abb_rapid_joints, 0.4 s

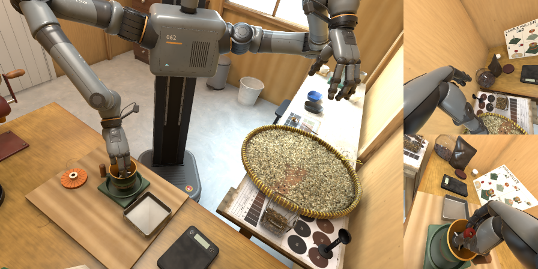R joints 104 92 -129 127 -136 29 -109, 450 -242 890, 1 0 -100, 98 22 1, 18, tips 16 30 123, 25 64 124, 6 65 124, -14 43 56. L joints 55 86 -12 117 86 -96 43, 524 305 1281, 0 0 -100, -100 0 0, 96, tips 17 13 122, 29 -106 123, 6 -107 125, -18 -107 121. Torso joints 668. Base. Camera 1018 -179 1557, -71 25 -66, 19 97 16
T_ROB_R: MoveAbsJ [103.7,91.5,-129.4,126.7,-136.0,29.3,-109.4], vmax, fine, tool0;
T_ROB_R: g_MoveTo 18.1;
T_ROB_R: Set_thumb [15.6,29.8,122.9];
T_ROB_R: Set_index [25.1,64.0,124.1];
T_ROB_R: Set_middle [5.6,64.7,124.4];
T_ROB_R: Set_ring [-13.5,42.5,56.0];
T_ROB_L: MoveAbsJ [54.7,86.3,-12.4,117.2,86.0,-96.2,43.2], vmax, fine, tool0;
T_ROB_L: g_MoveTo 96.0;
T_ROB_L: Set_thumb [16.9,12.7,121.9];
T_ROB_L: Set_index [29.1,-106.0,123.5];
T_ROB_L: Set_middle [5.6,-106.9,124.6];
T_ROB_L: Set_ring [-18.0,-107.0,121.0];
Set_torso [668.3];
Set_base [0.0,0.0,0.0];

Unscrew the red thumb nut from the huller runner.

T_ROB_R: MoveAbsJ [101.9,92.1,-127.5,126.5,-134.9,29.2,-111.4], vmax, fine, tool0;
T_ROB_R: g_MoveTo 20.7;
T_ROB_R: Set_thumb [15.6,28.6,123.0];
T_ROB_R: Set_index [25.1,65.0,124.1];
T_ROB_R: Set_middle [5.6,66.6,124.8];
T_ROB_R: Set_ring [-13.4,42.6,55.9];
T_ROB_L: MoveAbsJ [54.6,86.4,-12.3,117.3,86.0,-96.1,43.2], vmax, fine, tool0;
